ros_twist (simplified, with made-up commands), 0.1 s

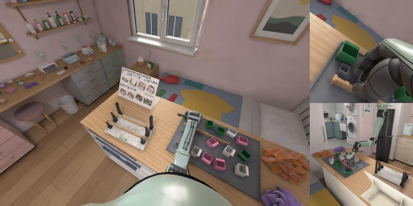R 728 -49 84, 3 -1 -100, 97 -24 3, 16, tips 19 38 149, 31 74 150, 8 74 150, -13 48 80. Base. Camera 105 29 904, 64 24 -73, 35 -94 0

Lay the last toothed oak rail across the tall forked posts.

twist: {linear: {x: -0.033, y: -0.180, z: 0.004}, angular: {x: 0.00, y: 0.00, z: 0.00}}
gripper: {position: 0.017}
thumb: {thumb_x: 0.000, thumb_y: 0.000, thumb_z: 0.000}
index: {index_x: 0.000, index_y: 0.000, index_z: 0.000}
middle: {middle_x: 0.000, middle_y: 0.000, middle_z: 0.000}
ring: {ring_x: 0.000, ring_y: 0.000, ring_z: 0.000}
cmd_vel: {linear: {x: 0.000, y: 0.000}, angular: {z: 0.00}}
